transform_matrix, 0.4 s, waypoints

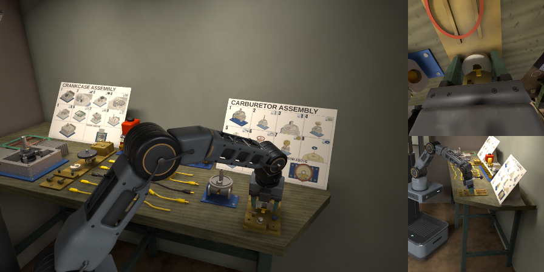R 621 5 27, 21 16 -96, 63 -78 0, 55. Base. Camera 92 -457 514, 50 78 -37, 85 -53 2
matrix: 0.750 0.627 0.211 0.621 0.605 -0.779 0.164 0.005 0.267 0.005 -0.964 0.027; gripper: 0.055
base: 0.000 0.000 0.000

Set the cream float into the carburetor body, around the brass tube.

matrix: 0.723 0.655 0.219 0.559 0.628 -0.756 0.185 0.093 0.287 0.004 -0.958 0.144; gripper: 0.054
